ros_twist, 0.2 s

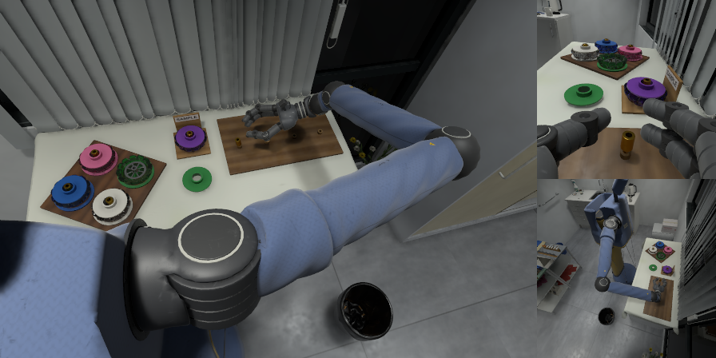R 684 -378 1033, -3 94 -34, 100 4 3, 34, tips 0 -29 177, 15 28 178, -15 27 178. Base. Camera -48 -267 1908, 50 -14 -86, -16 -99 7

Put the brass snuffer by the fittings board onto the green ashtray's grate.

twist: {linear: {x: 0.004, y: 0.008, z: -0.002}, angular: {x: -0.38, y: -0.02, z: 0.51}}
gripper: {position: 0.034}
thumb: {thumb_x: 0.000, thumb_y: 0.000, thumb_z: 0.000}
index: {index_x: 0.000, index_y: 0.000, index_z: 0.000}
middle: {middle_x: 0.000, middle_y: 0.000, middle_z: 0.000}
cmd_vel: {linear: {x: 0.000, y: 0.000}, angular: {z: 0.00}}
